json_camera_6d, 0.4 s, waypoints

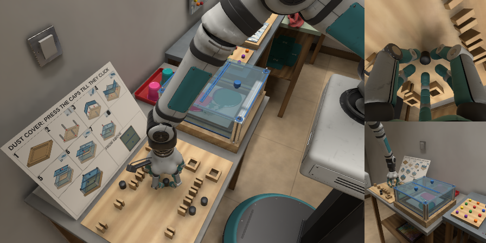R -52 178 845, 0 68 74, 48 -65 59, 38, tips 0 -27 146, 26 -8 146, 16 22 146, -16 22 147, -26 -8 146. Base. Camera 777, 0 -68 -73
{"arm": {"position": [-0.052, 0.178, 0.845], "rotation": [-0.879, -0.350, 0.325, 0.477, -0.647, 0.594], "gripper": 0.038, "thumb": [0.000, -0.027, 0.146], "index": [0.026, -0.008, 0.146], "middle": [0.016, 0.022, 0.146], "ring": [-0.016, 0.022, 0.147], "little": [-0.026, -0.008, 0.146]}, "base": [0.000, 0.000, 0.000]}

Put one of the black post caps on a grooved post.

{"arm": {"position": [-0.052, 0.191, 0.859], "rotation": [-0.879, -0.343, 0.332, 0.477, -0.648, 0.594], "gripper": 0.025, "thumb": [0.000, -0.021, 0.146], "index": [0.020, -0.007, 0.146], "middle": [0.012, 0.016, 0.146], "ring": [-0.012, 0.015, 0.146], "little": [-0.020, -0.007, 0.146]}, "base": [0.000, 0.000, 0.000]}
